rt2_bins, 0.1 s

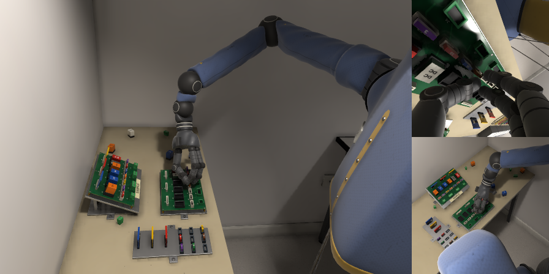R 635 -152 59, -31 48 -82, -90 14 42, 0, tips 0 -10 175, 15 15 178, -15 8 176. Base. Camera 312 745 748, 25 -84 -47, -94 -32 7

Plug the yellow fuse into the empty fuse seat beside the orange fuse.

0 128 128 128 128 128 128 249 128 127 128 128 128 128 128 129 128 128 128 128
